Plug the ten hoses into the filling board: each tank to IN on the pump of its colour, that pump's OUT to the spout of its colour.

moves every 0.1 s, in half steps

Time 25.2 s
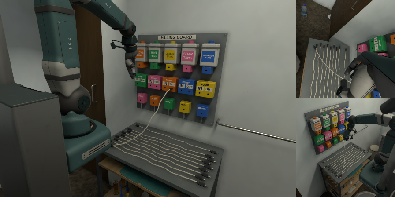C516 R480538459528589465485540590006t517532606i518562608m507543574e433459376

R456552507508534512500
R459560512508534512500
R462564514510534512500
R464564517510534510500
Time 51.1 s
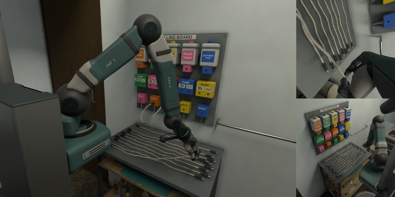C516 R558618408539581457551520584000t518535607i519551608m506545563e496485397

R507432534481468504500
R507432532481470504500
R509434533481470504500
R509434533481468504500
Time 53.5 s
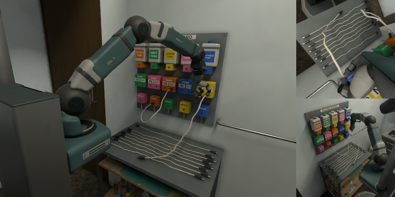C516 R580561465573568490440571537000t518535606i519551608m506545563e488485415

R497510512500498500500t501510495i502491494m500501499
Rt501508496i502492495
hold
hold
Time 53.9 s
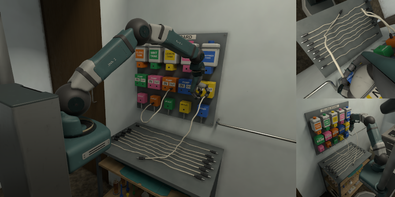C516 R580563466573568491439571536000t518535607i519551608m506546562e489486416

hold
hold
hold
hold
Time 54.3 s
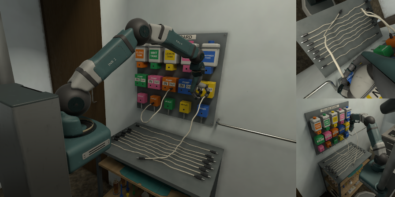C516 R580563466573568491439571537000t518535607i519551608m506546562e489486416

hold
Rm500499501
hold
hold
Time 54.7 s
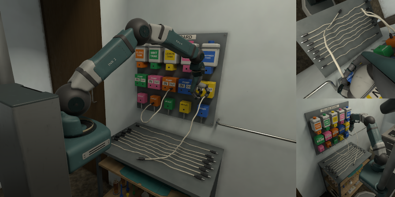C516 R580563466573568491439571537000t518535607i519551608m506545563e489486416

hold
hold
hold
hold
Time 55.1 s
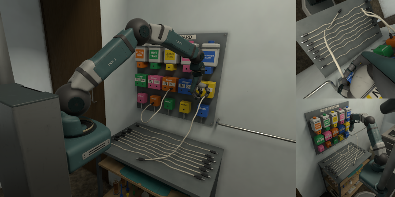C516 R580563466573568491439571537000t518535607i519551608m506545563e489486416

hold
R502500500
R503500507
R501500513500500502500
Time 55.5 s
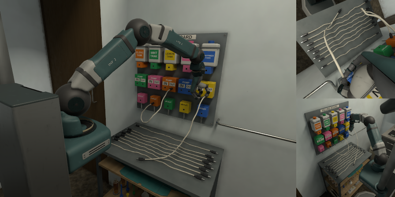C516 R580563467573568491439571537000t518535607i519551608m506545563e489486417

R501498513
R504498511
R506500510
R506500510
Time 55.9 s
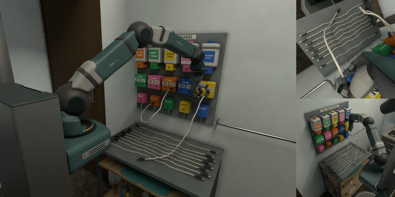C516 R581563469573568491439570536000t518535607i519551608m506545563e490488418

R505500507
hold
Rt501509496
Rt501511495i502490494
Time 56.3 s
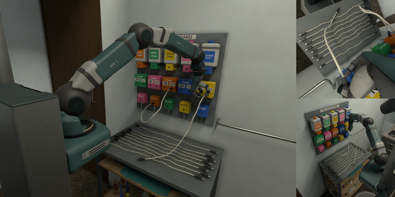C516 R582563470573568491439570537000t518535607i519551608m506545563e491489419

Rt501508496i502492495
Rt501511495i502490494
R506502501500500498500t501512494i502489493
R511502504t501514492i503488491
R515502514t501515491i503486490
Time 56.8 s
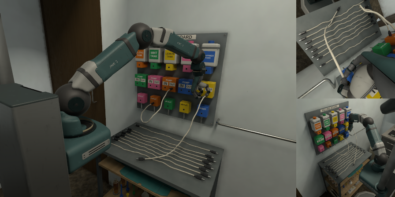C516 R582563470573568491439570537000t518535606i519551608m506545563e491490419

R519502525500500500500t501517490i503485489
R518502529t501516492i503486491
R517502526i503486491
R518504529t500513494i502488493
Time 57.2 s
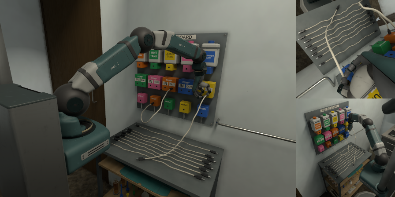C516 R584562472573568491439570537000t518536606i519551607m506545563e493494421

R516508528500498500500t500510496i502490495m500500501
R516502528t499507497i501493497m500500502
R516502530t499504499i501496499m500499504
R516500528m500499504
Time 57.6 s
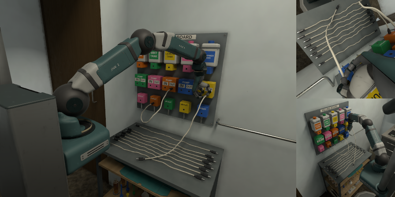C516 R584563473573568491439570537000t520535605i520550606m506545564e494495422

R517498526i500496499m500499504
R514500519
R510500512
R505500507m500500501
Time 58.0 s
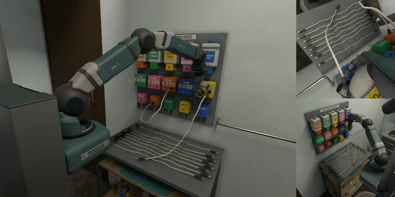C516 R584563473573568492439570537000t520535606i520550607m506543569e493493421

R502500502t498505498
R504500501500502500500t498506498i500496498
R504500501t498507497i500495497
R504500501i501495497m500501499
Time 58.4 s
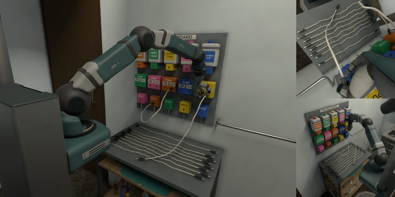C516 R584563473573567491440571537000t520535606i519550607m506543569e492492420

R506500501t498508496i501494496
Rt499508496
R504500501t499509496i502493496m500500499
Ri502492495
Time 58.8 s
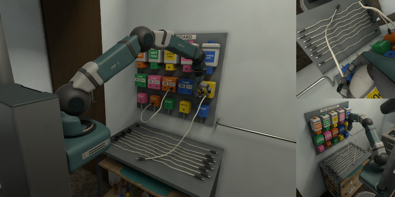C516 R584563472573567491440571537000t520536606i519551607m506544568e492492420

Rt499510495m500500499
Ri502491495m500500499
R502502500i502491494m500500499
R502502502t499508496i501494496m500500501
Rt498502498i500502499m500500502
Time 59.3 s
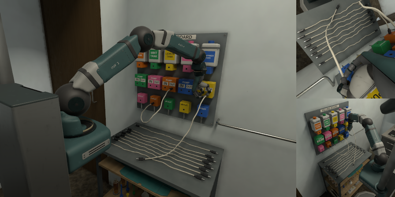C516 R584563472573567491440571537000t520536606i519551607m507544568e492492420

Rt498497499i499510500
Rt498496500i499511501m500500502
Rt498496501i499509501m500500502
R500500502t498497501i499503500m500500502
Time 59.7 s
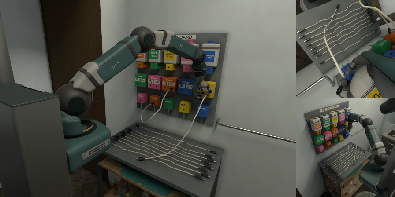C516 R584563473573567491440570537006t518532606i518562608m507544570e493492420

R487488495m500500504
R468474487500498500500m500500502
R456456468500502500500t500501500m500500502
R454440447502508500500t501501500
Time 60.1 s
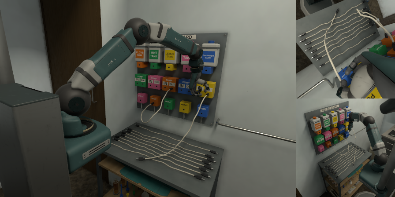C516 R578557468573567491440570538007t517531606i518562607m507544573e488485417

R459430432502516500500m500500501
R463428425504520501500
R459434424504524501500
R449442422506526501500
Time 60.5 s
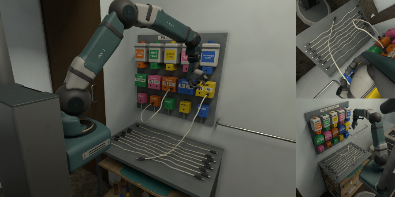C516 R570544455572568484445569547006t518532606i518562607m507544574e476472406

R436454427508530502500
R423468432509532504500
R413480440509534504500
R407488445511536504500
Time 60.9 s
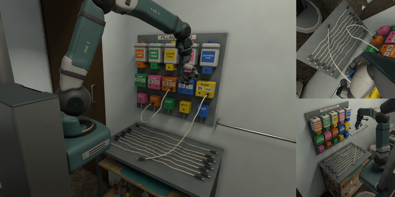C516 R552536439565570472459564564006t518532606i518562607m507544574e460463395

R405494447511536504500
R405498449511536504500
R406516459514536503500
R411538475516534503500
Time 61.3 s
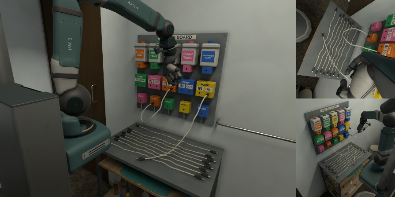C516 R532538429556574463476557579006t518532606i518562607m507544574e441459384

R424564494516528501500
R437584509516522501500
R447594519516518501500
R450598524516516501500
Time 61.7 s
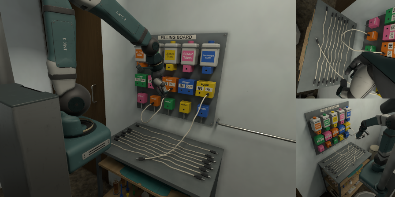C516 R519556430550579463490547588006t518532606i518562607m507544574e435459380

R451598526514516503500
R451598526511516506500
R453598527508514512500
R453598529503514515500
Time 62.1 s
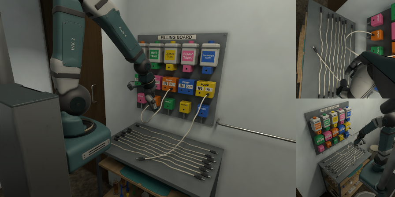C516 R510577435541584464497541591006t518532606i518562607m507544574e441459386

R455600527503514515500
R460602526506514511500
R468604524509512506500
R479606520512512501500
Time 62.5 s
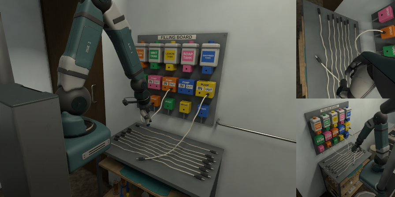C516 R502598439531588464504537593006t518532606i518562607m507544574e455463400

R490608516513510495500
R499610516516508493500
R501610515516508491500
R503610513519508490500
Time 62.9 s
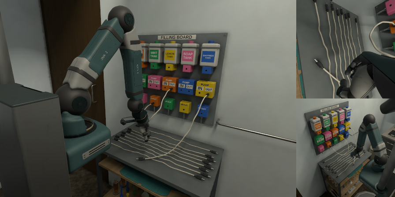C516 R502619442533589469511529595006t518532606i518562607m507544574e473476418

R506600511522506484500
R504588509525504479500
R503576507527504477500
R501568504527504477500
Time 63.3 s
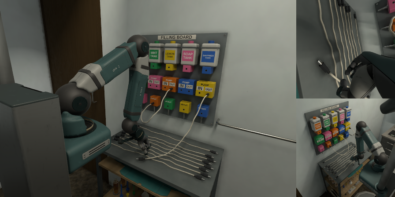C516 R503639444544588485518508598006t518532606i518562607m507544574e488499433

R502544502520502484500
hold
hold
hold
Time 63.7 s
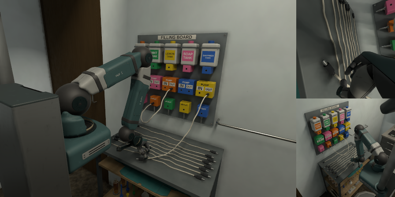C516 R504643445549587490519501598006t518532606i518562607m507544574e492510437

R497520503
R495538505500498500500
R493540503
R494528501500498500500
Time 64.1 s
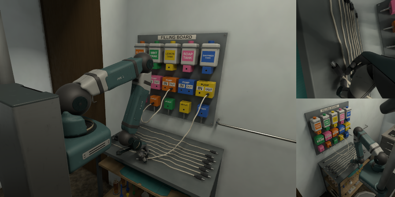C516 R503650445549587490518501598006t518532606i518562607m507544574e493516440

R494514499
R496506499
hold
Ri500499501
hold
Rt500504500i501495501
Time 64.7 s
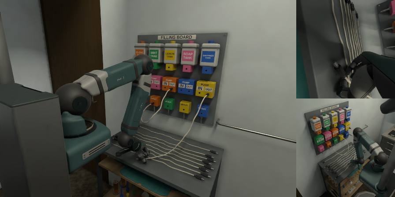C516 R502650446549587491518500598006t518532606i518562608m507544574e493518440

Ri501495500
Rt500504500i501495500
Ri500500499
Rt500502500
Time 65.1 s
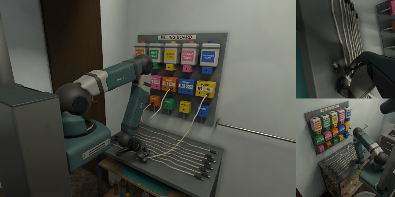C516 R502650446549587491518500598001t518536607i518561608m507544574e493518441

hold
Rt500498499i500497499
Rt500500498i501494498m500500498
Rt501503497i502492497m500500497
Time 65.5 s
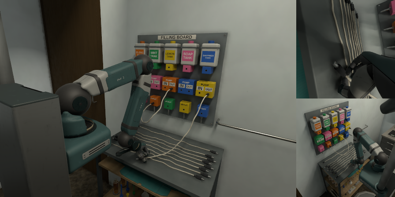C516 R502650446549587491518500598000t518537605i518560607m507544573e493518441

Rt501505498m500500497
Ri501493497m500500497
Rt499501502i499502501m499500503
hold
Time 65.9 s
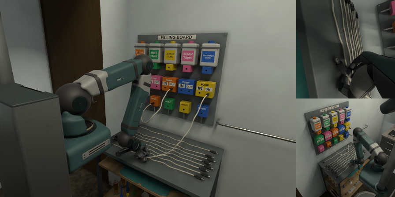C516 R502650446549587491518500598000t518539605i518558607m506544572e493518441

hold
Rt500503501
hold
Rt500503500
